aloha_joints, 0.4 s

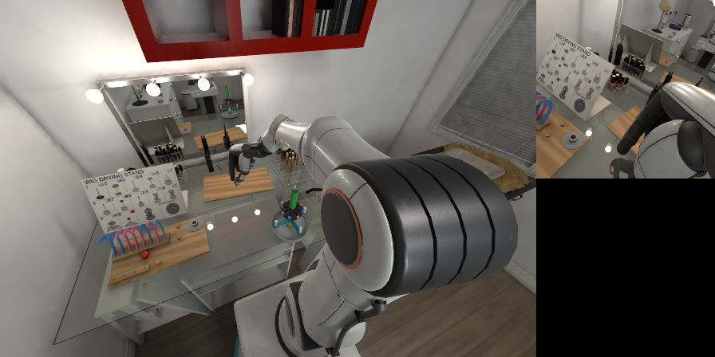R joints 11 -6 121 34 56 -66, 543 75 381, -8 35 -93, 95 32 3, 0, tips 22 52 176, 23 81 177, 9 62 105, -14 57 93, -30 56 84. Torso joints 558. Base. Camera 18 128 873, 68 -25 -69, -34 -94 0
[0.195, -0.104, 2.106, 0.587, 0.978, -1.149, 0.00, 0.022, 0.052, 0.176, 0.023, 0.081, 0.177, 0.009, 0.062, 0.105, -0.014, 0.057, 0.093, -0.030, 0.056, 0.084, 0.558, 0.000, 0.000, 0.000]

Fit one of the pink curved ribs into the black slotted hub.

[-0.034, 0.118, 1.988, 0.695, 0.915, -1.331, 0.01, 0.021, 0.049, 0.177, 0.022, 0.083, 0.178, 0.009, 0.062, 0.106, -0.014, 0.057, 0.094, -0.030, 0.056, 0.084, 0.558, 0.000, 0.000, 0.000]
